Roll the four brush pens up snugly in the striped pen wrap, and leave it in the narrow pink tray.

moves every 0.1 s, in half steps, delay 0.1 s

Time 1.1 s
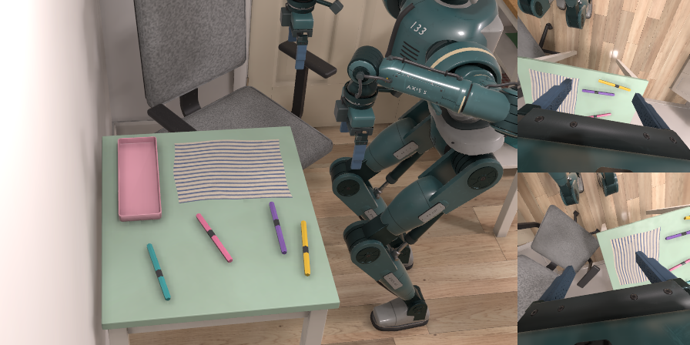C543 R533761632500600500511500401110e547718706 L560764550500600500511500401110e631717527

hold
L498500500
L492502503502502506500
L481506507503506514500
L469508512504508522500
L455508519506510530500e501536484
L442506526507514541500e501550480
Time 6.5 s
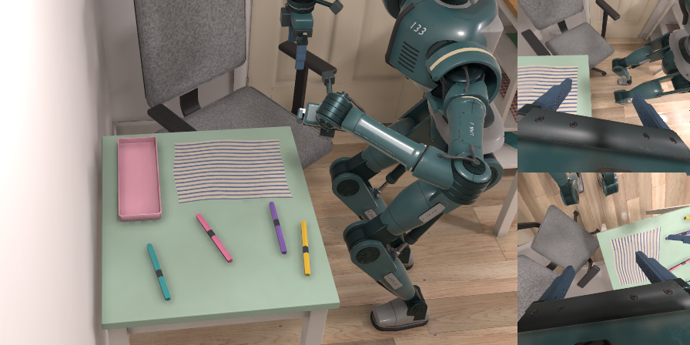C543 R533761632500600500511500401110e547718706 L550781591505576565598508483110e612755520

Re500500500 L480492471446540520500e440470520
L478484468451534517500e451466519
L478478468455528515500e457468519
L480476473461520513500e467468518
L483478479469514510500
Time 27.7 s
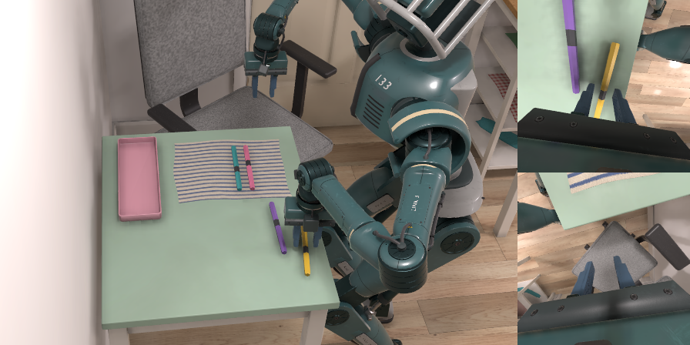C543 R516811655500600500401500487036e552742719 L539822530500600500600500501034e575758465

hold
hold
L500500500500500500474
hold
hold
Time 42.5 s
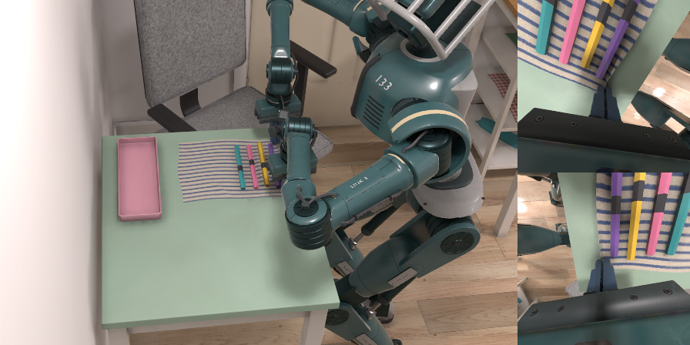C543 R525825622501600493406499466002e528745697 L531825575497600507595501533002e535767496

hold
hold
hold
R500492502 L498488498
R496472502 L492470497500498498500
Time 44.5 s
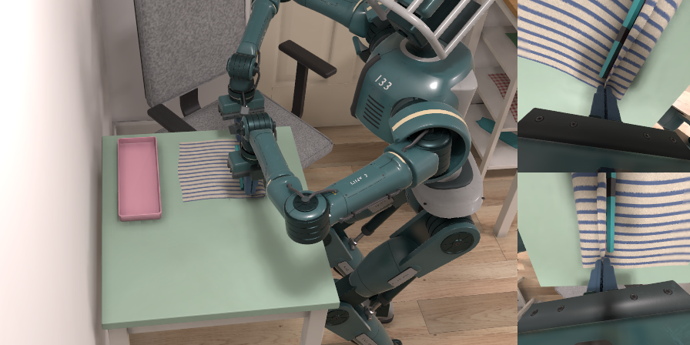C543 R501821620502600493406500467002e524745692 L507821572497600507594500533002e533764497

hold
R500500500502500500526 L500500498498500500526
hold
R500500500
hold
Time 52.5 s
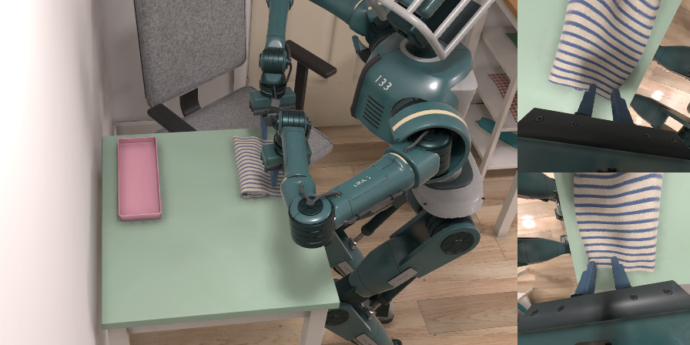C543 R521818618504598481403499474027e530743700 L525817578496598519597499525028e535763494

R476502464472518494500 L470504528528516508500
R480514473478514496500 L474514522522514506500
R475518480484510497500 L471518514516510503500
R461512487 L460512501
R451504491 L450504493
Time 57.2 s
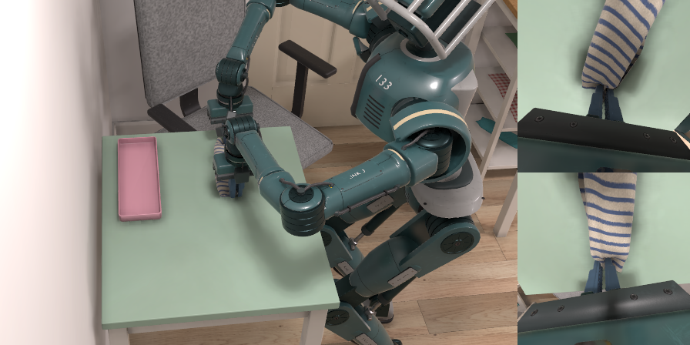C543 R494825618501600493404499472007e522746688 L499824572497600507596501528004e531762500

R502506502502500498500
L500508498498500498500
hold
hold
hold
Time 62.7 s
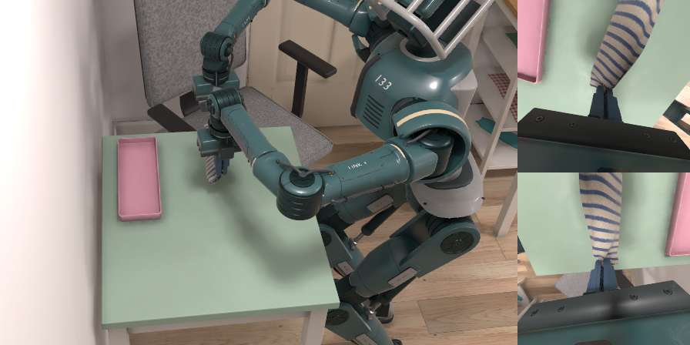C543 R485805617502600493404500472002e522739685 L490805571498600507596500528004e529753502

L500502500
R500502500 L500502502
hold
hold
hold
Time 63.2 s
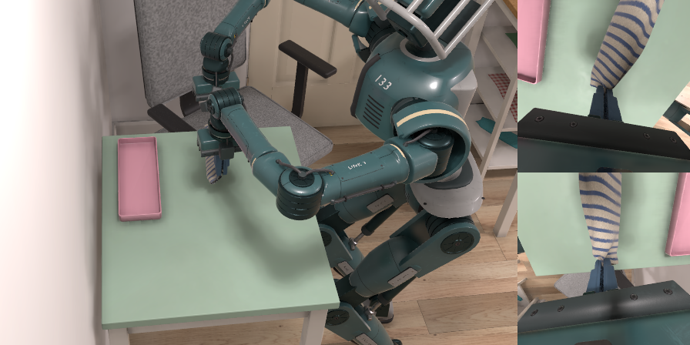C543 R485806617502600493404500472002e522739685 L490805571498600507596500528004e529753503

hold
hold
R465500492499498508500e493492481 L467500490499498508500
R429498483499498516500e486496467 L433498481499498516500
R415498478497498518500 L419498476497498520500
R415498476497498520500 L419496476497498520500
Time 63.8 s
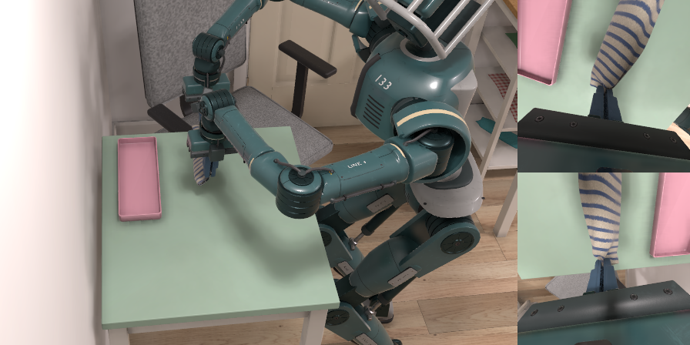C543 R475805615495600493405493471002e520738681 L480805569490599506595507529004e529753503

R413496478498498522500 L419496476497498520500
R413496478498498522500 L417496476499498520500
R413498476496498522500 L417498478499498520500
R413498476496498522500 L419498478496496522500
R413496478497498520500 L421498479496496522500
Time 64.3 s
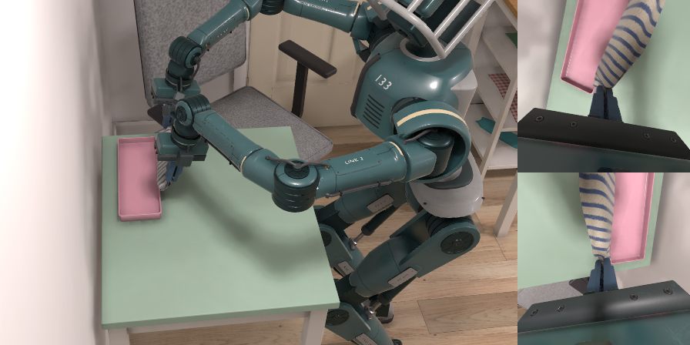C543 R452805608477597490408475470002e516741670 L458804562473596503592525531004e527752507

R421496479497498520500 L425496479499498518500
R451498487499498514500 L453498487499500512500
hold
hold
hold
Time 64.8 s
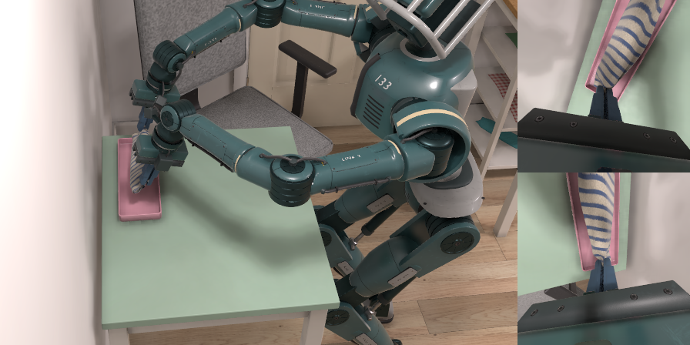C543 R439804605467594489412465469002e514745660 L446803559462593502588535531004e525753511

hold
hold
hold
R502518500 L504520500
R504538500 L506540500
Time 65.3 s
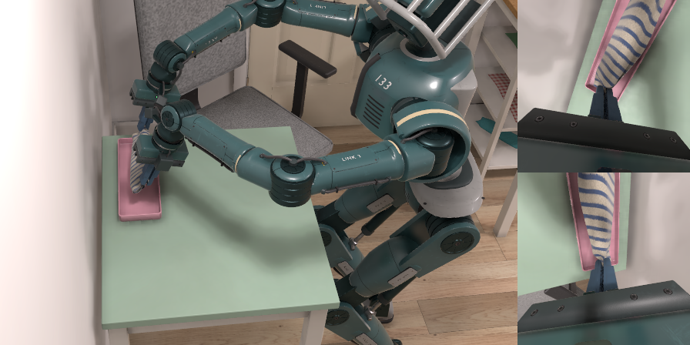C543 R439806605467594489412465469002e514745660 L446805559462592501588536531004e525754511

R502548502 L502548502
R496544502 L496542502
R488534499 L488534499
R482528497 L480528497
R478524496 L478522496
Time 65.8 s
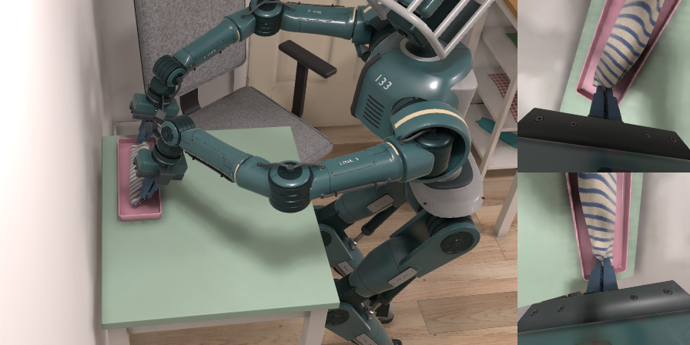C543 R438816605467594488412465469002e514751659 L444815559462593501588535532004e525758512

R478522496 L478522496
R476520496 L478522496
R480520497 L480520499
R488512497 L488510499
R496504500 L496504500
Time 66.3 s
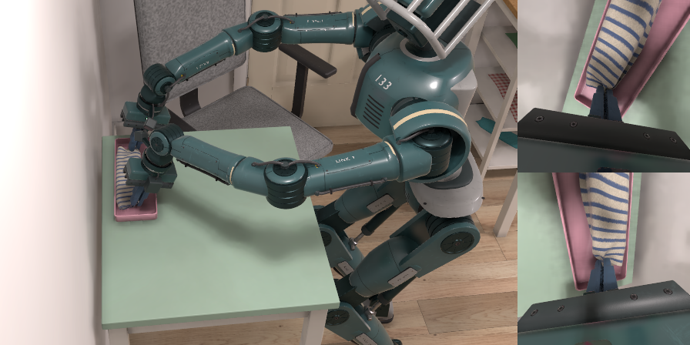C543 R432821604467594489412465469002e514757650 L439821558462593501588535532004e524761518

hold
hold
hold
hold
R498498500 L500498498
hold
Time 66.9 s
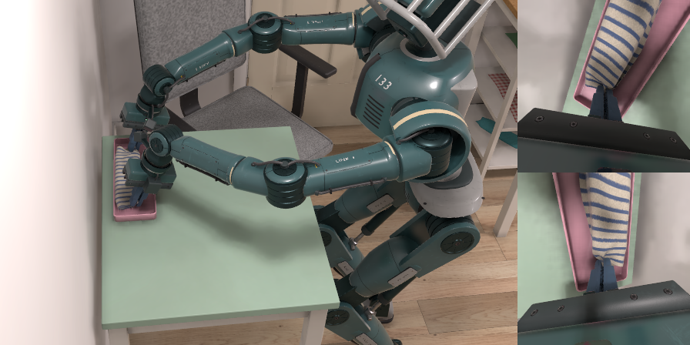C543 R432821604467594489412465469002e514757649 L439821558462593501588536532004e524762518

hold
hold
R500500500500500500513 L498500500500500500512
hold
hold
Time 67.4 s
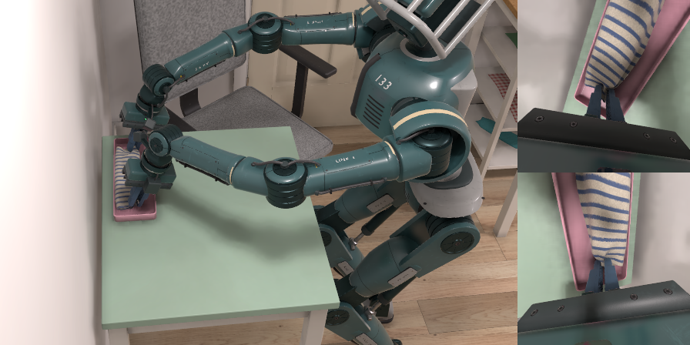C543 R432821604467594489412465469010e514757649 L438821558462593501588536532014e523762518

hold
R500496500 L502496500
R502476506 L506476494
R505454512 L509454489
R507444517 L511444487
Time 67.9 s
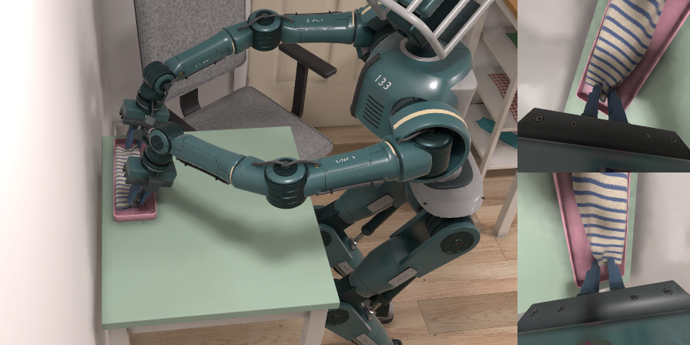C543 R432818605467594489412465469015e513756650 L439817557462593501588536531016e524761517

R505448516 L509448487
R503468510 L505470490
L502490496
hold
hold
hold
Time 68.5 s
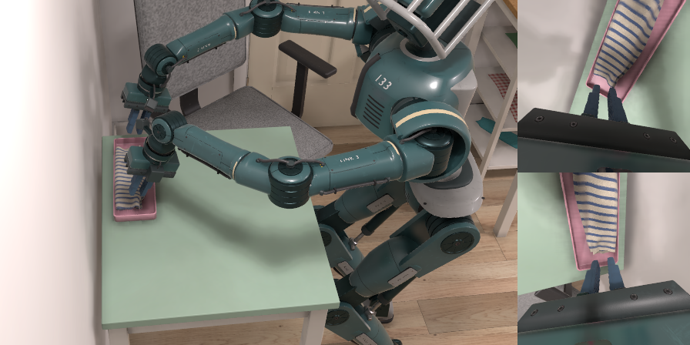C543 R433809608467594488412465469015e513750656 L441808555462593502588536531016e525756513

hold
R518482507500500500540 L520482497500500500540
R535464516500500500540 L538464495500500500540
R545454523500500500540e512458563 L549454493500500500540
R545456521500500500540e514456555 L549458493500500500540
R545458521500500498540 L547458491500500498540
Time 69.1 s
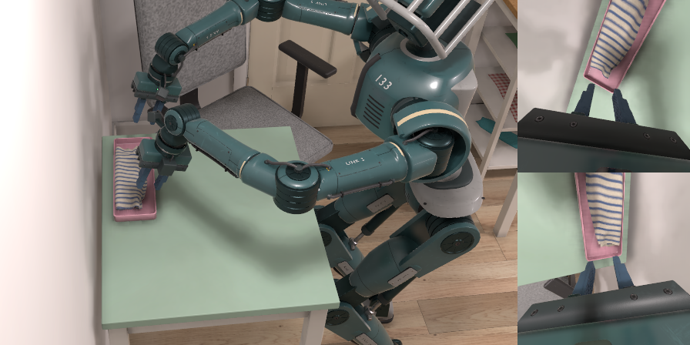C543 R441800612466593489412464469042e516741668 L450800554462592501588536531042e529751504

R545456521500500498540 L549458491500500498540
R543456521500500500540 L549456493500500500540
R541460519500500500540 L545462493500500500540
R525476510498500498540 L526476496500500498540
hold
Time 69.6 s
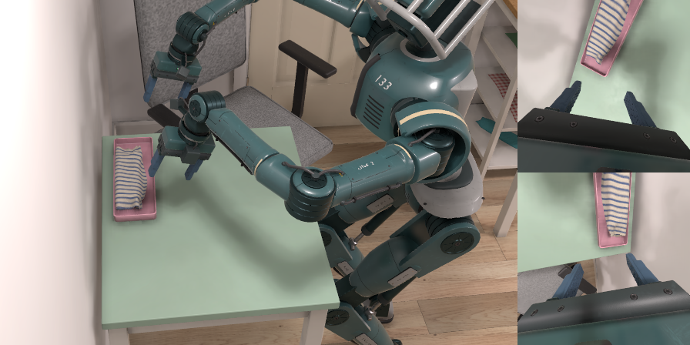C543 R452790617466593488412464469087e521734679 L462790552462592502588536531087e533747496

hold
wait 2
L500500500
hold
hold
L480518525498504500460e484502525
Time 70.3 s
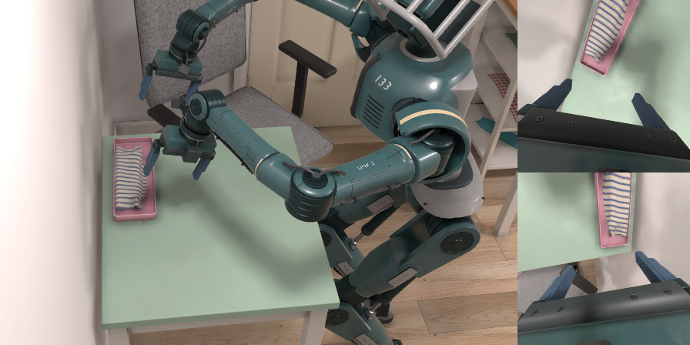C543 R452790616467594488412465469109e520734679 L462790552462593502588535531109e533747496

L458538553496508502460e468508554
L445552570494512502460
L443556574494514500460
L441556576496514502467
L441556574496514502500
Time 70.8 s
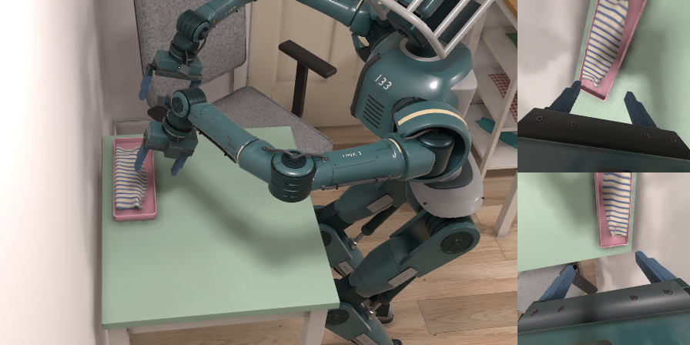C543 R452790616467594488412465469109e520734679 L449801567463593501591536522075e525750512

L448556563496512502500
L455556547496510502500
L466554526
L475548510
L484538501
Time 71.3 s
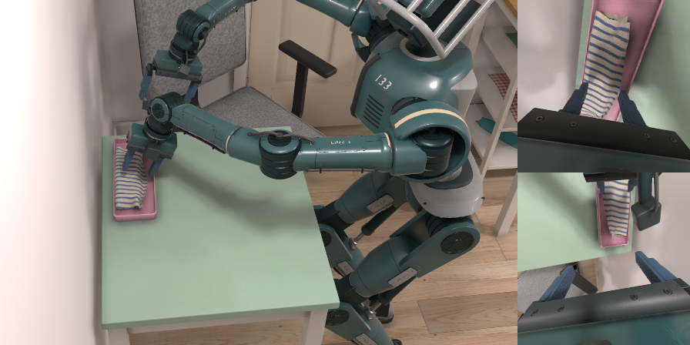C543 R452790617467594488412465469109e520734679 L438816580462593502592537513055e521758536

L490528499
L494514500
hold
hold
L496502500
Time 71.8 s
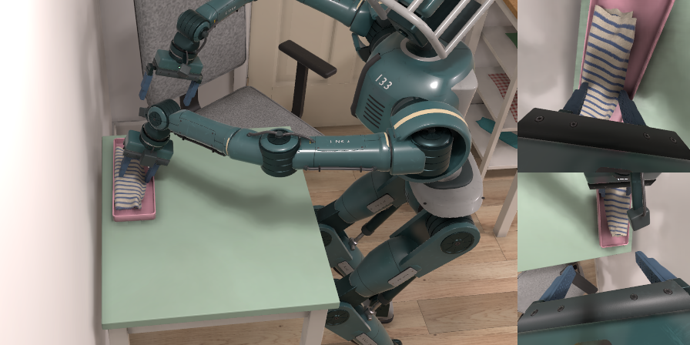C543 R452790616467594488412465469109e520734679 L436820580462593502592537513055e521761541

L492500499
L486498499
L484498499
L486498499
L492494499
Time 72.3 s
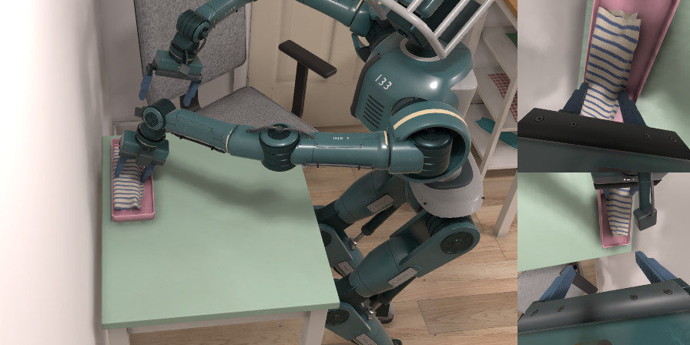C543 R452790616467594488412465469109e520734679 L433820579462592502592537513055e521761545

L504478498
L516462495
L525450492
L526450494
L516466497
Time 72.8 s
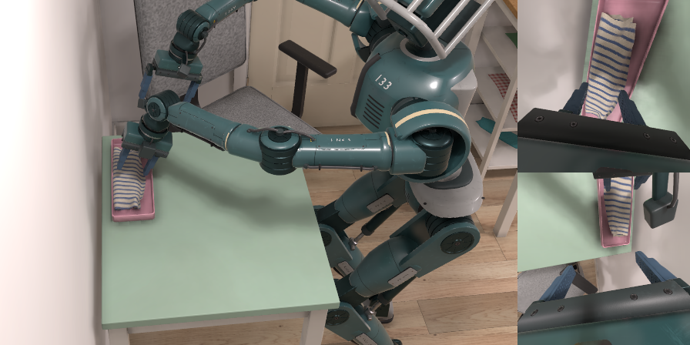C543 R452790616467594488412465469109e520734679 L437810578462592502592538513055e520756536

hold
hold
hold
L522484475500500500540
L544468449500500500540
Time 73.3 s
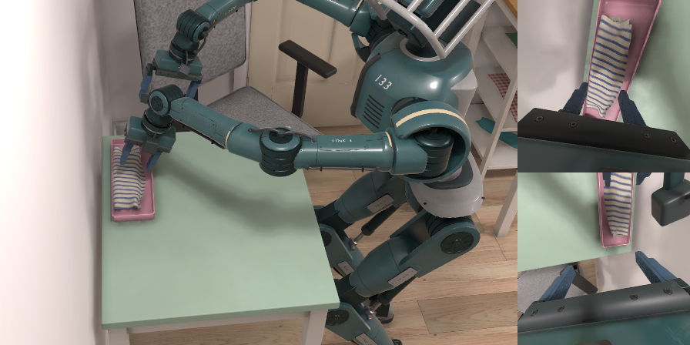C543 R452790617467594488412465469109e520734679 L439807577462592502592538513059e521754531

L557458432500500500540
L561456432500500500540
R500500502 L563454430500500498534
L563454430500500498500
L559458434
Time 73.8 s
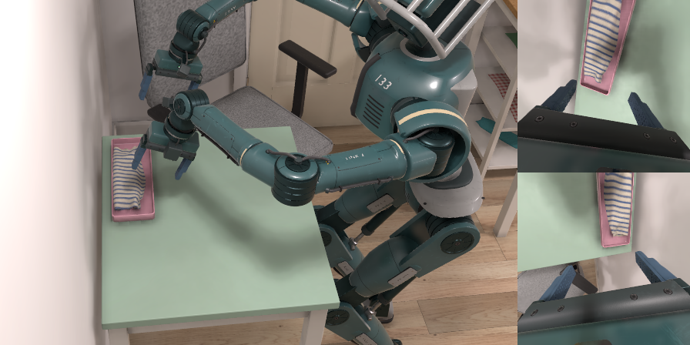C543 R452790617467594488412465469109e520734679 L454796560461592502592538513099e527749508

L550464443
L530478466
hold
L502500500
hold
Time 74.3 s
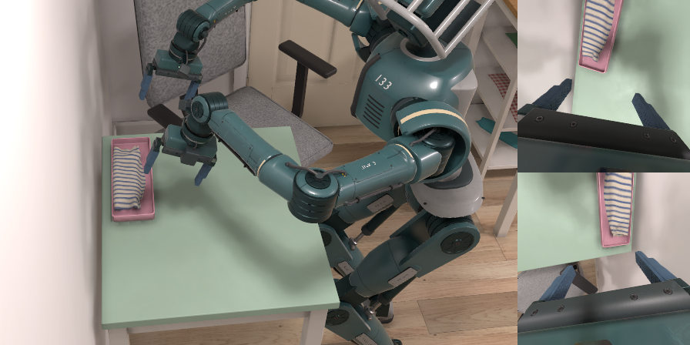C543 R452790617467594488412465469109e520734679 L462790550462592502592538513110e534746494

hold
hold
hold
hold
hold
